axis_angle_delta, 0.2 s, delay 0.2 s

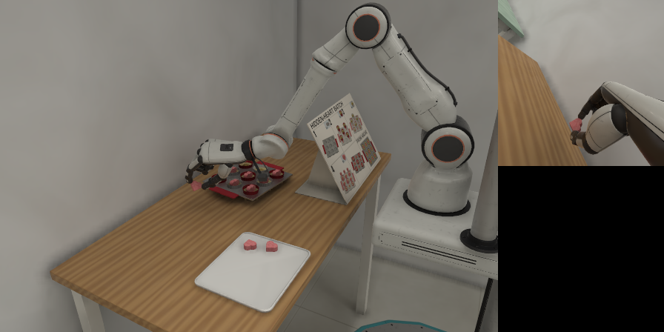R 745 185 974, 61 4 -79, 65 56 52, 15, tips 21 41 177, 21 94 178, 9 62 98, -14 58 87, -31 57 78. Base. Camera -13 1084 1558, 48 -77 -42, -86 -51 -4

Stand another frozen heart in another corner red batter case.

position: 2.8 -8.2 -0.3; rotation: -0.77 -0.17 0.61 25.1; gripper: 0.1; thumb: 0.1 0.3 -0.1; index: 0.0 -0.3 0.0; middle: 0.0 0.0 0.0; ring: 0.0 0.0 0.0; little: 0.0 0.0 0.0
base: 0.0 0.0 0.0
